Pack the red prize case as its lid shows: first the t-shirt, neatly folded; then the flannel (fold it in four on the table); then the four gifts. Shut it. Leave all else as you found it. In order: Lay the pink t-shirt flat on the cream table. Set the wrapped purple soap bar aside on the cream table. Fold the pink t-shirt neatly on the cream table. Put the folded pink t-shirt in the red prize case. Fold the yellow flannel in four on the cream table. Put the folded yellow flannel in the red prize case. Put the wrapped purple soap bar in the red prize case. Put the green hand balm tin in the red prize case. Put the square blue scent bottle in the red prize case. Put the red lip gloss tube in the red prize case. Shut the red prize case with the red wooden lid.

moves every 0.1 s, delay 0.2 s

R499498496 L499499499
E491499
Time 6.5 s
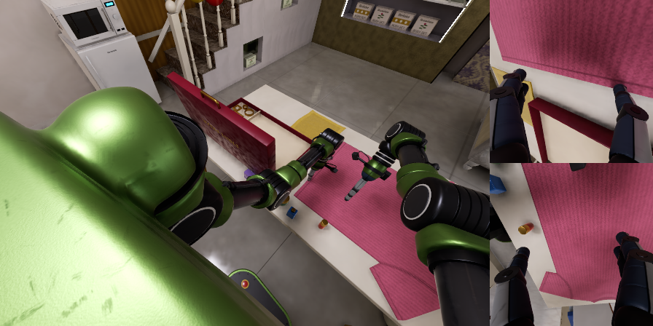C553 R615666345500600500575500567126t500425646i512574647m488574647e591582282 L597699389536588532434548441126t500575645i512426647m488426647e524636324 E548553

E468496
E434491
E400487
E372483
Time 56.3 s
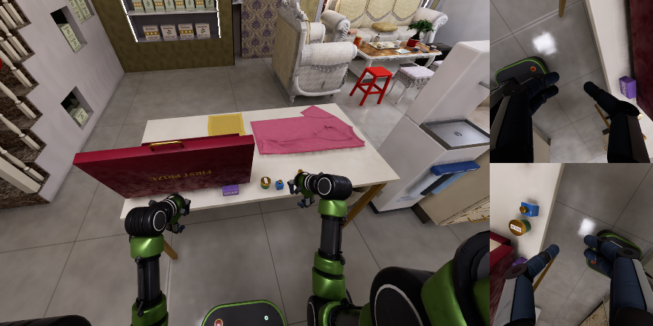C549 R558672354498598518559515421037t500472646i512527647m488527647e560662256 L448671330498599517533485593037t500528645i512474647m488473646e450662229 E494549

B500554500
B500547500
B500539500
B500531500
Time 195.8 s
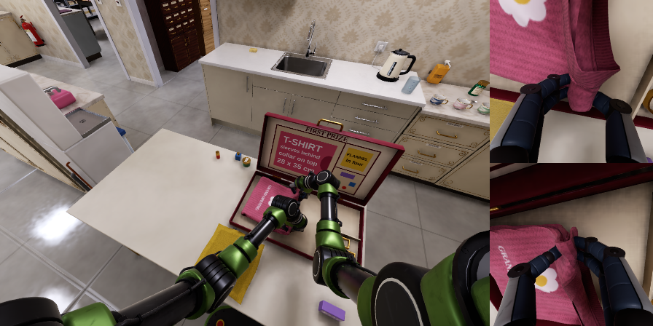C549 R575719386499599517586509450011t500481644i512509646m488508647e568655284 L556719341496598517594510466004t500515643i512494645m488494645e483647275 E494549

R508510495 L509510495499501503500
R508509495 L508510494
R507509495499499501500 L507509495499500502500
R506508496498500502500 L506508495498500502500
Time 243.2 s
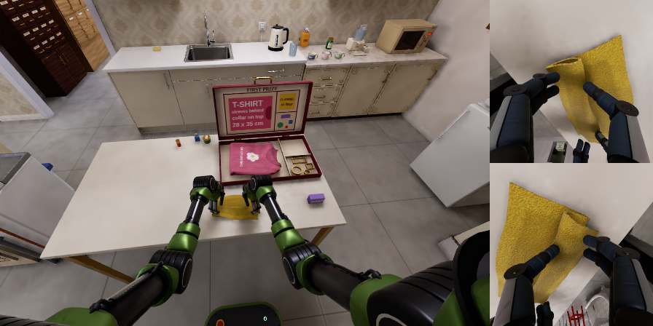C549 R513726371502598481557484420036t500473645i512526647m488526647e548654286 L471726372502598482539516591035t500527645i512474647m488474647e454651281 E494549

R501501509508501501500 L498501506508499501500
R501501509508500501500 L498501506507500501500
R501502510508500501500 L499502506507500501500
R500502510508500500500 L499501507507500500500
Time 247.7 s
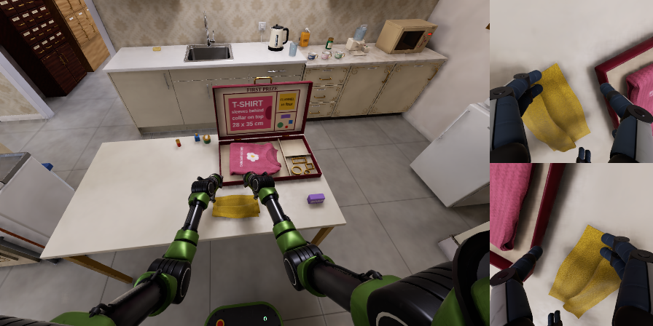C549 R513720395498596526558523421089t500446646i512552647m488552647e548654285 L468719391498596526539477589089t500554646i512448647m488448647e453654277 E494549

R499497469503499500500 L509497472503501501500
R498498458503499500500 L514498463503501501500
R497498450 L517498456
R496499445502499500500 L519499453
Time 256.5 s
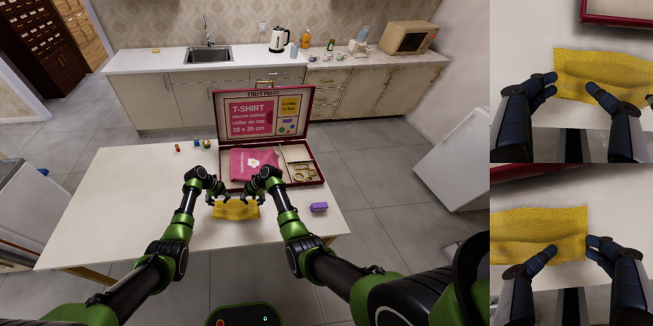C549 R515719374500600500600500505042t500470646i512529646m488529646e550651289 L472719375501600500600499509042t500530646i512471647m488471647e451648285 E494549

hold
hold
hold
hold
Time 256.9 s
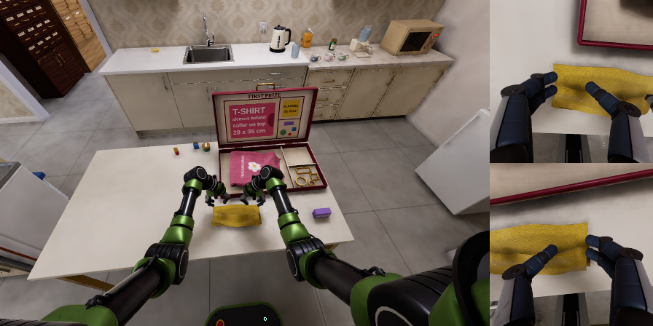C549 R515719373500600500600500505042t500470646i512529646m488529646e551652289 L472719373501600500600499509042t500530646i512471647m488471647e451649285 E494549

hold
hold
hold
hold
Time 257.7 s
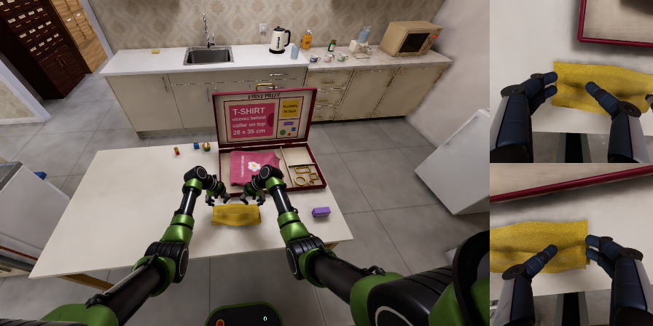C549 R515719374500600500600500505042t500470646i512529646m488529646e550652291 L472719375501600501600499509042t500530646i512471647m488471647e451648287 E494549

hold
R500506500 L500506499
R500513501 L501513498
R500519502 L501519498
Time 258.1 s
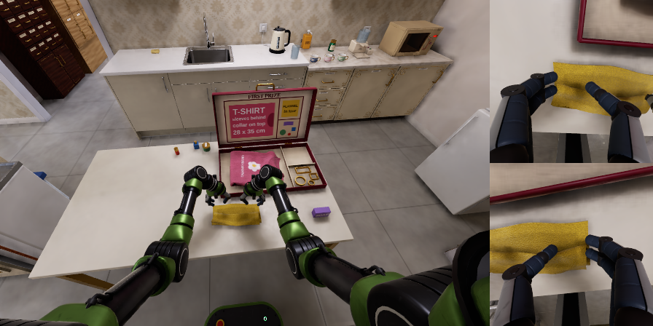C549 R515719374500600500600500505042t500470646i512529646m488529646e550652291 L472719374501600500600499509042t500530646i512471647m488471647e451648287 E494549

R500520504 L501520499
R500519503 L501519500
R500517503 L501517500
R500515501 L501515499
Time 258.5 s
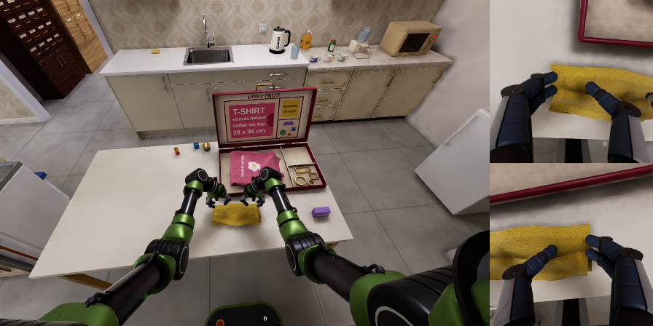C549 R515724376500600500600500505042t500470646i512529646m488529646e550651293 L472724375501600500600499509042t500530646i512471647m488471647e451647288 E494549

R500512500 L500513498
R500510499 L500511498
R500509499 L500509499
R500508499 L500508499
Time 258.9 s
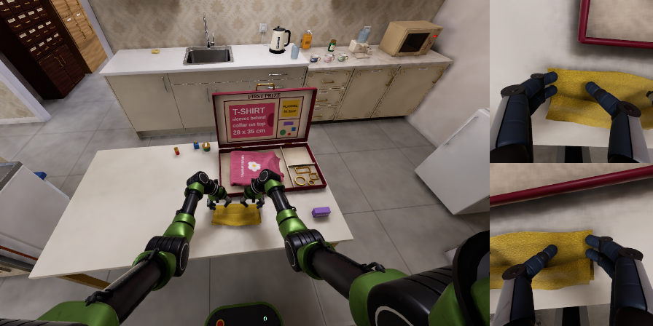C549 R515729376500600500600500505042t500470646i512529646m488529646e549649295 L472729374500600500600500509042t500530646i512471647m488471647e451646290 E494549

R500507499 L500507499
R500505499 L500506499499500501500
R500504499 L500504499
hold
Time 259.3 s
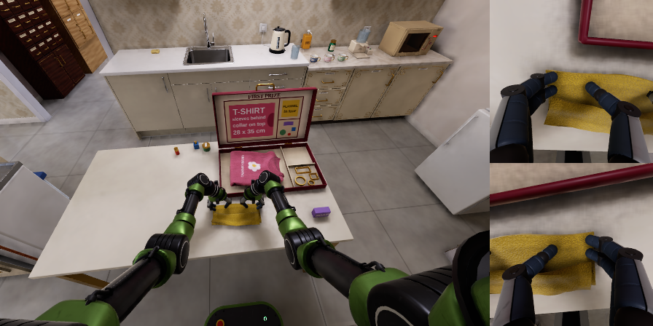C549 R515732376500600500600500505042t500470646i512529646m488529646e549649296 L472732375501600500600499509042t500530646i512471647m488471647e451645291 E494549

R500503499 L500503499500500500500
hold
hold
Rt500499500m500500501
Ri500500501 Li500499500
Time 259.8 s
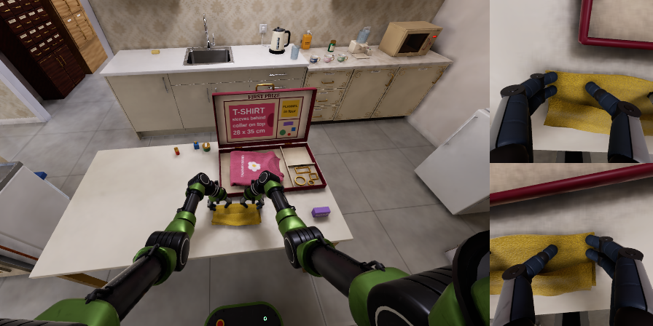C549 R515732377500600500600500505042t500470646i512529646m488529646e549648298 L472732376500600500600500509042t500530645i512471647m488471647e451644294 E494549

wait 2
R499503499t500505500i500495500m500495500 L501502498t500495500i500505500m500505500
L502502499
R498503498i500495500m500495500 L503502499
R497503498t500505500i500495500m500495500 L503502498t500495500i500505500m500505500
R497503498t500505500i500495500m500495500 L503502498t500495500i500505500m500505500
R497503498t500505500i500495500m500495500 L503502498t500495500
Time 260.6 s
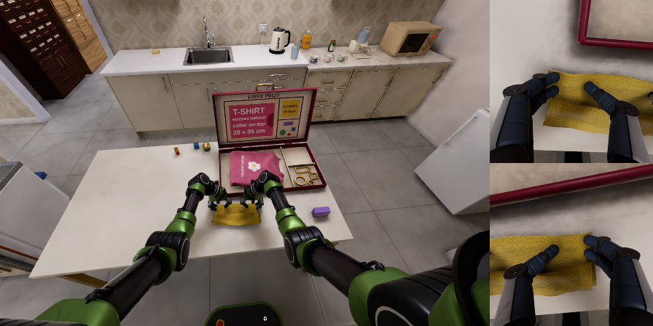C549 R514732377500600500600500505036t500473646i512526647m488526647e549648298 L473732376500600500600500509036t500527645i512475646m488474646e452644294 E494549

R497503498t500505500i500495500m500495500 L503502498t500495500i500505500m500505500
R497503498t500505500i500495500m500495500 L503502498t500495500i500504500m500504500
R497503498t500505500i500495500m500495500 L503503498t500495500i500504500m500504500
R497503498t500506500i500495500m500495500 L503503498t500494500i500504500m500504500
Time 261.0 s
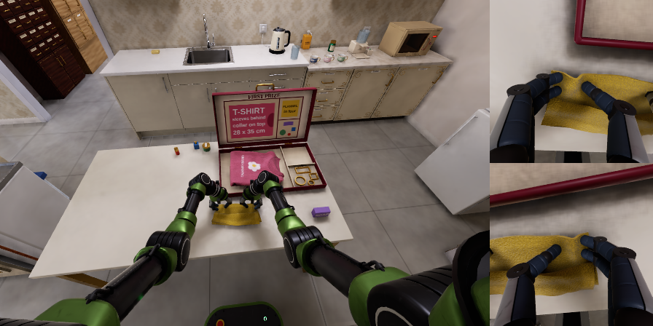C549 R513732377500600500600500505027t500477646i512520647m488521646e548648298 L474732376500600500600500509026t500523646i512480646m488479646e452644293 E494549

R497503498t500506500i500495500m500495500 L503503498i500504500m500504500
R497503498t500503500i500495500m500495500 L503503498t500494499i500504500m500504500
Rt500500499i500495500m500495500 L503503498t500500499i500504500m500504500
R498503498i500495500m500495500 Li500504500m500504500
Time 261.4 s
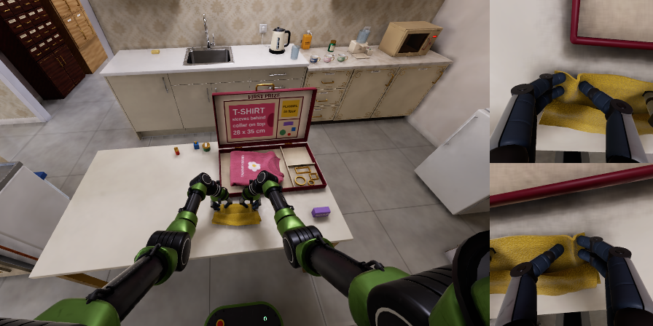C549 R512732377500600500600500505018t500481646i512516646m488516646e548648298 L475732376500600500600500509019t500520646i512484646m488483646e452644294 E494549

R497503498t500499500i500495500m500495500 L502502498i500504500m500504500
R496503498i500495500m500496500 L503502498i500504500m500504500
R496503498i500495500m500496500 L504502499t500502501i500504500m500504500
R496503497i500495500m500496500 L504502499i500504500m500504500
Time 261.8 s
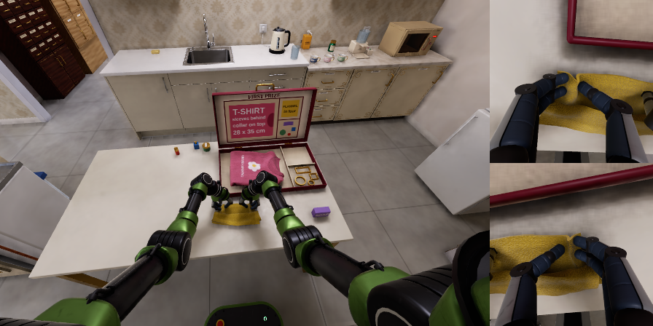C549 R512732377500600500600500505012t500482645i512511646m488511646e548648298 L475732376500600500600500509014t500518645i512488646m488487646e453644294 E494549

Ri500495500m500496500 Li500504500m500504500
Rt500499500i500495500m500495500 Li500504500m500504500
Ri500495500m500495500 Li500505500m500505500
Ri500494500m500495500 Li500505500m500505500
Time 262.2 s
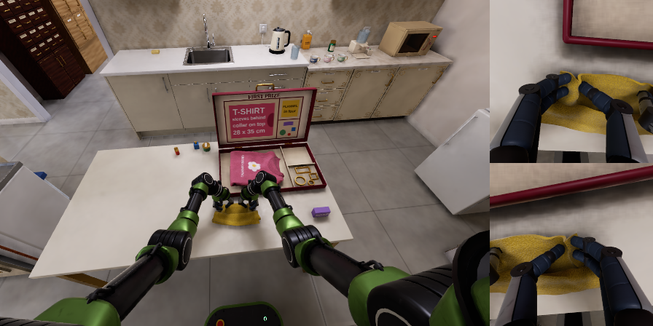C549 R511732377500600500600500505009t500481645i512507647m488507646e547648298 L476732376500600500600500509011t500519645i512492646m488490646e453644294 E494549

R500503498m500495500 Li500505500m500505500
Rt500506498i500495497m500496498 Li500506500m500506500
Rt500518493i500488493m500488494 Lm500506499
Rt500527487i500481488m500481489 Lm500507499
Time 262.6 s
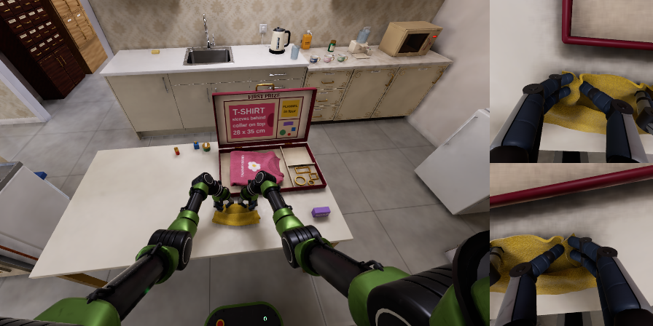C549 R511732377500600501600500505006t500480645i512503647m488503647e547648298 L476732376500600500600500509010t500520645i512495647m488492647e453644294 E494549

Rt500527486i500481489m500481489 Lt500488496i500510495m500509496
Lt500477490i500517490m500516491
Rt500525487 Lt500469484i500524485m500522486
Lt500474487i500523486m500520488
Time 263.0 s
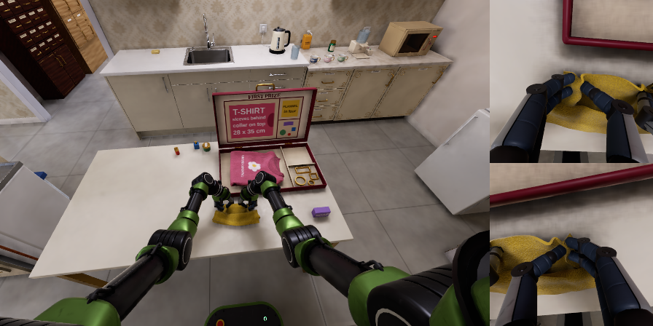C549 R511732377500600500600500505000t500485643i512499645m488500645e547648298 L477732376500600500600500509005t500520645i512498647m488497647e453644294 E494549

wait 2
R500498498500499500500 L500499497
R501495498 L500495496
R501491498 L500491495
R501487498 L499487495
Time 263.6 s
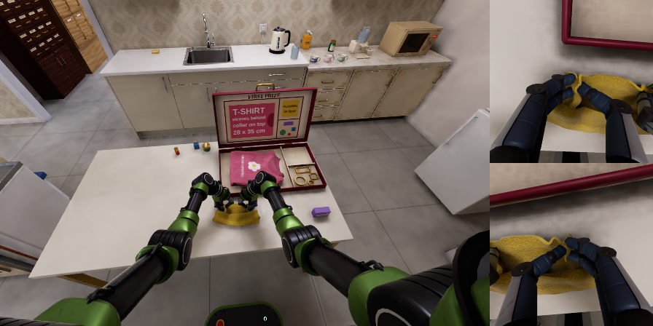C549 R511732376500600500600500505000t500485643i512499645m488500645e547648298 L477732376500600500600500509000t500516643i512498647m488499645e453644294 E494549

R501484498 L499484496
R501482497 L499482496
R502481498 L499481497
R501480499 L499480498
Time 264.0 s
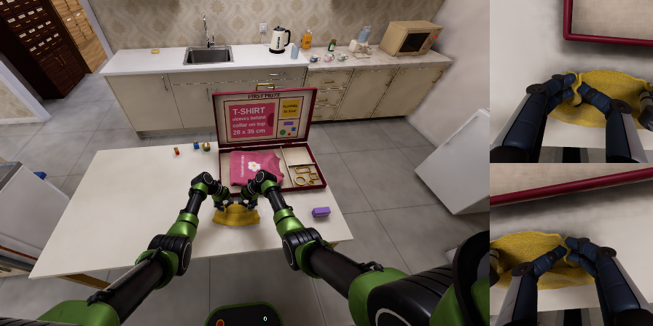C549 R511729376500600500600500506000t500485643i512499645m488500645e548649295 L476729374500600500600500509000t500516643i512498647m488499645e453646290 E494549

R501479499 L499480498
R501478499 L499478499
R501477499500499500500 L499477499
R501476499 L499475499
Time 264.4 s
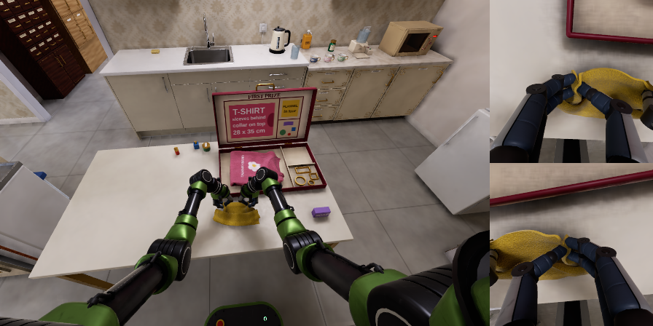C549 R511724376500600500600500506000t500485643i512499645m488500645e548650294 L476724374500600500600500509000t500516643i512498647m488499645e453648288 E494549

R501473500 L499473499
R501470500 L499470499
R501467501 L499468499
R500465502 L499465500
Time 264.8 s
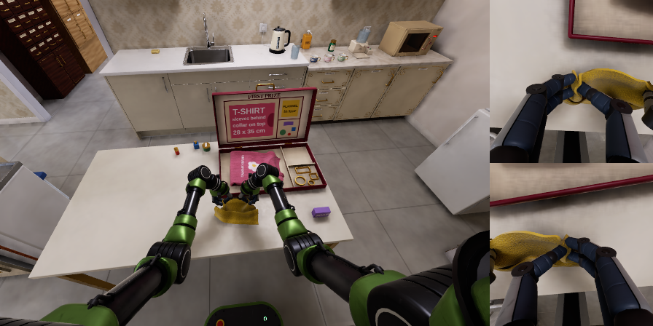C549 R512716376500600500600500507000t500485643i512499645m488500645e549651293 L476716374500600500600500509000t500516643i512498647m488499645e452649286 E494549

R500464502499499500500 L499464500
R500462503 L500462501
R500462503 L500462501
R500462503 L500462501
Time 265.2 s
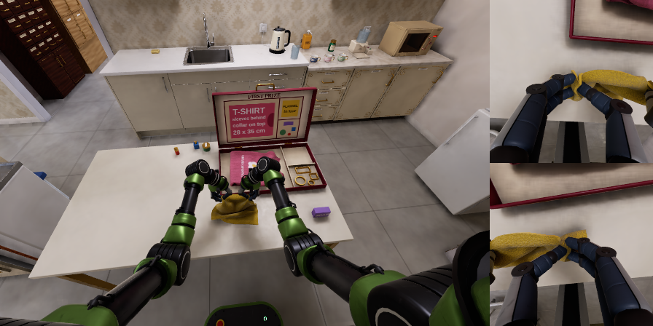C549 R512707376500600500600500507000t500485643i512499645m488500645e549651293 L476707374500600500600500509000t500516643i512498647m488499645e452649286 E494549

R500464503 L500464501
R500465503 L499465501
R500466503500499500500 L499466501
R500467502 L499467501
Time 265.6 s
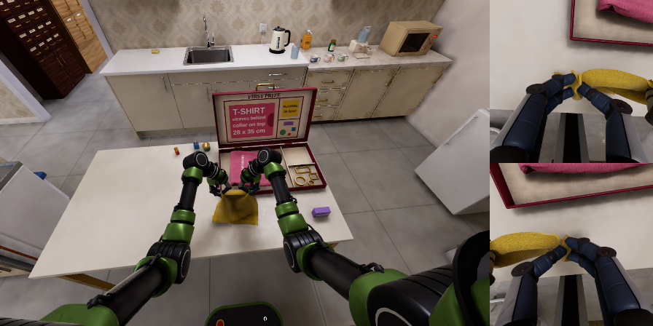C549 R512696378500600500600500508000t500485643i512499645m488500645e548649295 L476696375500600500600500509000t500516643i512498647m488499645e452648287 E494549

R500468502 L500468502
R500469502 L500469502
R500469502 L500469501
R500470502 L500469502
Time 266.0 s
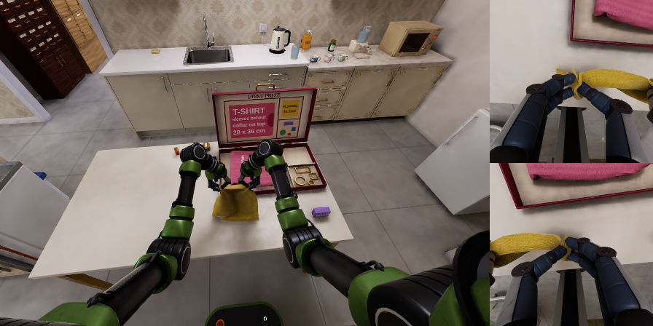C549 R512685379500600500600500509000t500485643i512499645m488500645e548647298 L475685376500600500600500509000t500516643i512498647m488499645e453647289 E494549

R500470502 L500470502
R500470502 L500470502
R499470503 L500471502
R500473502500499500500 L499473502
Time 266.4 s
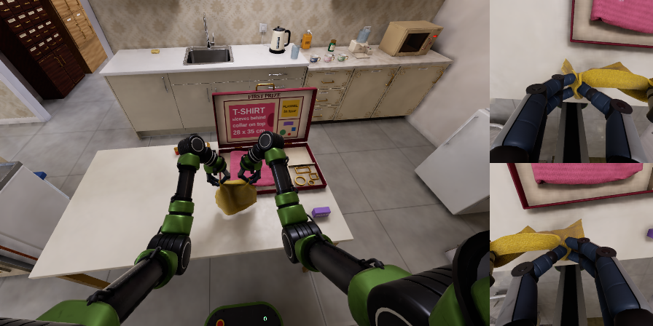C549 R512677380500600500600500509000t500485643i512499645m488500645e547646300 L475677376500600500600500509000t500516643i512498647m488499645e453645291 E494549

R499479501 L499479502
R500487500
L500494499
R500498499
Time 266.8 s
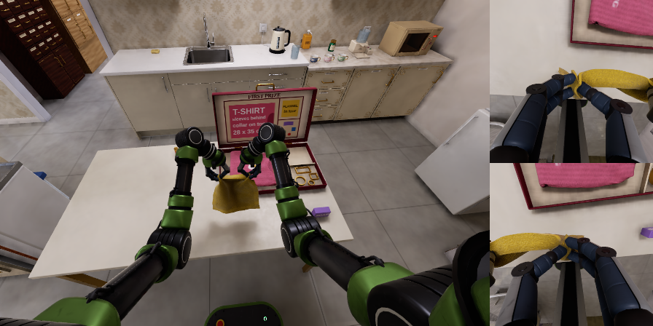C549 R512669381500600500600500509000t500485643i512499645m488500645e547644303 L475669377500600500600500509000t500516643i512498647m488499645e453643294 E494549

hold
hold
hold
hold
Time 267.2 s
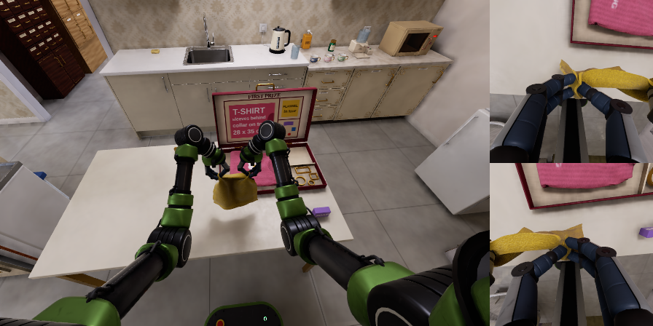C549 R512667381500600500600500509000t500485643i512499645m488500645e547643304 L475667377500600500600500509000t500516643i512498647m488499645e453643295 E494549

hold
hold
hold
hold
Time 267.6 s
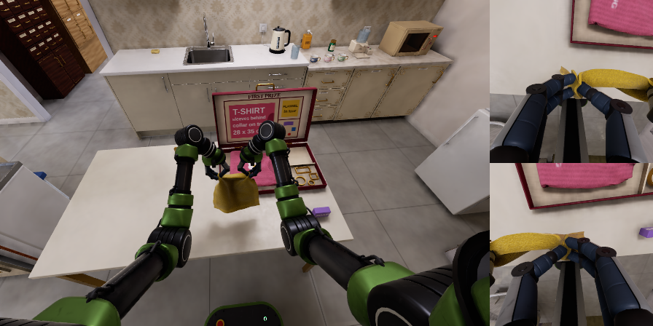C549 R511667381500600500600500509000t500485643i512499645m488500645e547643304 L475667377500600500600500509000t500516643i512498647m488499645e453643295 E494549

hold
hold
hold
hold
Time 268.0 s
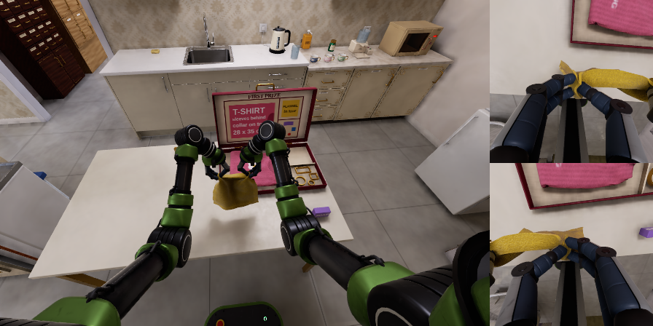C549 R511667381500600500600500509000t500485643i512499645m488500645e547643304 L475667377500600500600500509000t500516643i512498647m488499645e453643295 E494549

hold
hold
hold
hold
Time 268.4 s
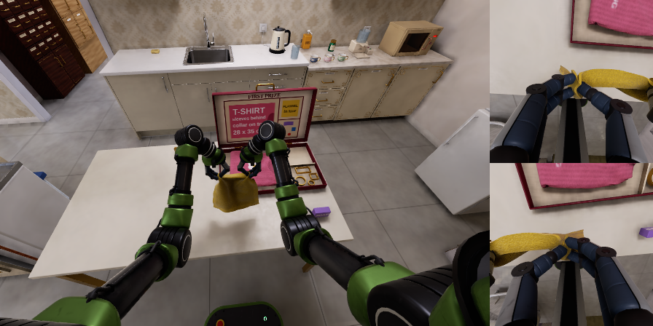C549 R511667381500600500600500509000t500485643i512499645m488500645e547643304 L475667377500600500600500509000t500516643i512498647m488499645e453643295 E494549

hold
hold
hold
hold
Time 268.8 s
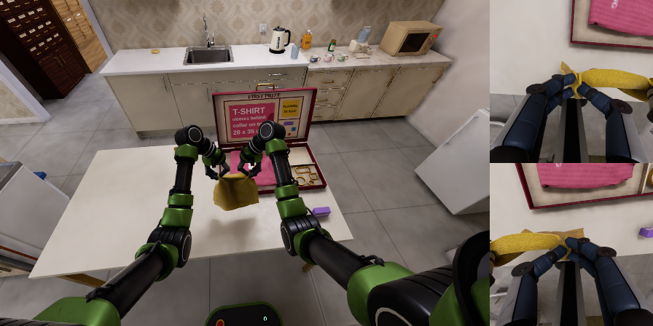C549 R511667381500600500600500509000t500485643i512499645m488500645e547643304 L475667377500600500600500509000t500516643i512498647m488499645e453643295 E494549

hold
hold
hold
hold
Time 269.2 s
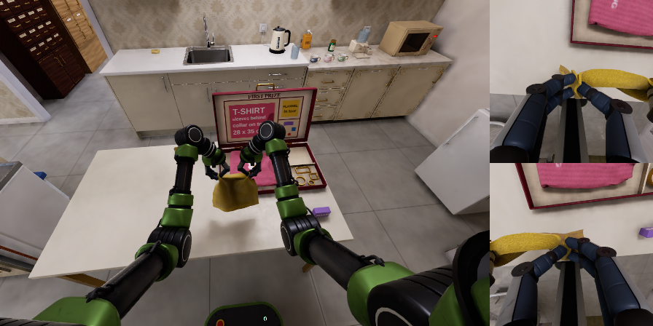C549 R511667381500600500600500509000t500485643i512499645m488500645e547643304 L475667377500600500600500509000t500516643i512498647m488499645e453643295 E494549

hold
hold
hold
hold
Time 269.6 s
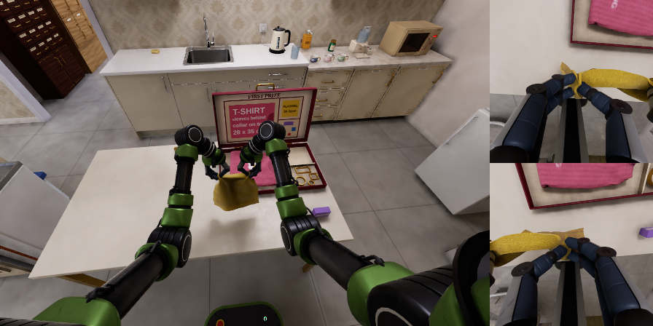C549 R511667381500600500600500509000t500485643i512499645m488500645e547643304 L475667377500600500600500509000t500516643i512498647m488499645e453643295 E494549

hold
hold
hold
hold
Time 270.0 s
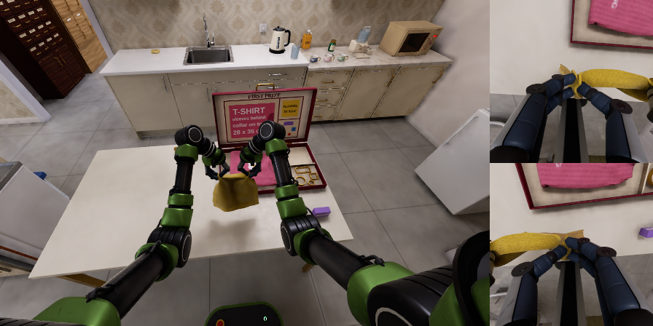C549 R511667381500600500600500509000t500485643i512499645m488500645e547643304 L475667377500600500600500509000t500516643i512498647m488499645e453643295 E494549

hold
hold
hold
hold
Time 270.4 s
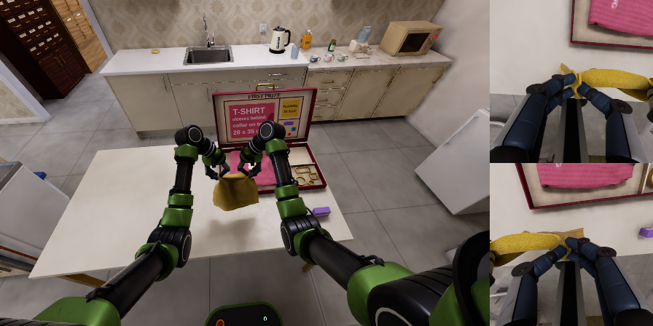C549 R511667381500600500600500509000t500485643i512499645m488500645e547643304 L475667377500600500600500509000t500516643i512498647m488499645e453643295 E494549

hold
hold
hold
hold
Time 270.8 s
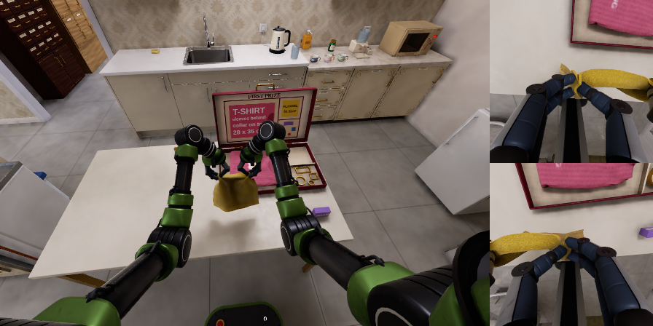C549 R511667381500600500600500509000t500485643i512499645m488500645e547643304 L475667377500600500600500509000t500516643i512498647m488499645e453643295 E494549

hold
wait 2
R500500499 L500500499
R500505501 L500505501
R500510503 L500510504
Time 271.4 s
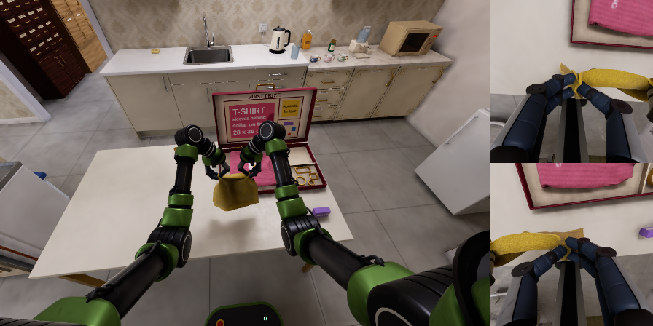C549 R511667381500600500600500509000t500485643i512499645m488500645e547643304 L475667377500600500600500509000t500516643i512498647m488499645e453643295 E494549

R500514505 L499515505
R500516505 L499516505
R500516504 L499516504
R499515502 L500515502
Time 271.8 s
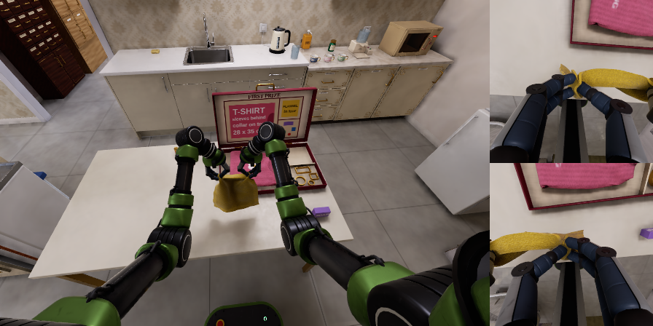C549 R511670382500600500600500509000t500485643i512499645m488500645e547643304 L475670379500600500600500509000t500516643i512498647m488499645e453642295 E494549

R499515501 L500515501
R500514500 L500514500
R500513498 L500513498
R500513497 L500513497
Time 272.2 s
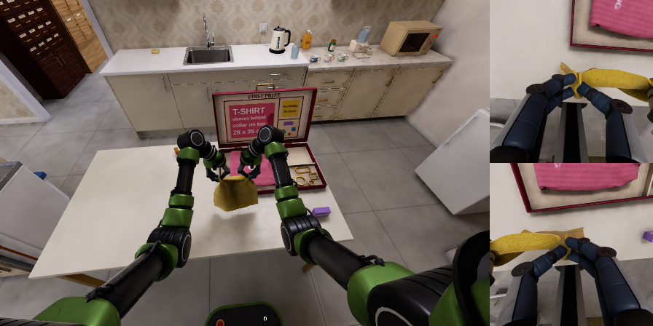C549 R511675383500600500600500509000t500485643i512499645m488500645e547643303 L475675380500600500600500509000t500516643i512498647m488499645e453643295 E494549

R501512495 L500512495
R501511493 L501511493
R501510491 L501510491
R501509490 L501510489
